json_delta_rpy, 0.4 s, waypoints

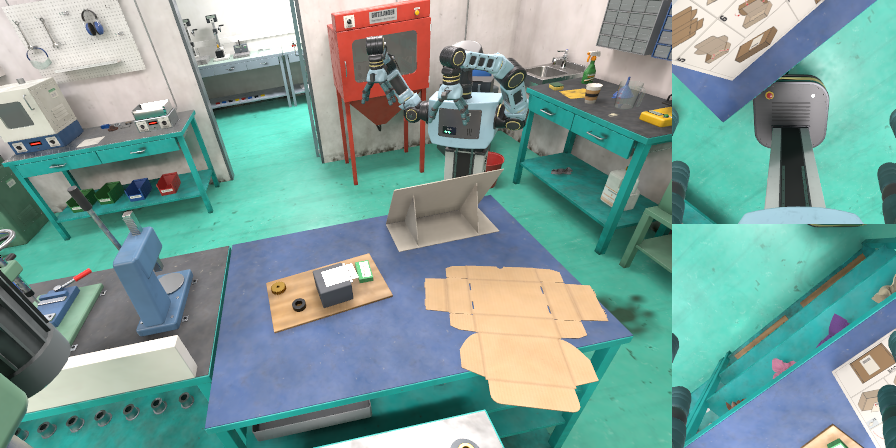R 373 -295 450, 0 0 -100, 0 100 0, 112, tips 19 -66 131, 19 66 131, -19 66 131, -19 -66 131. L 459 40 421, 0 0 -100, 0 -100 0, 112, tips 19 66 131, 19 -66 131, -19 -66 131, -19 66 131. Base. Camera 1782 396 936, -66 -48 -58, -51 85 -13

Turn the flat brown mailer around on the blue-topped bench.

{"right": {"position": {"x": 0.3, "y": 1.0, "z": 0.4}, "rotation": {"roll": -0.1, "pitch": 0.0, "yaw": 0.0}}, "left": {"position": {"x": 0.0, "y": 0.7, "z": 0.1}, "rotation": {"roll": -0.1, "pitch": -0.1, "yaw": 0.0}}, "base": {"forward": -28.8, "left": 126.7, "turn_left": -12.0}}
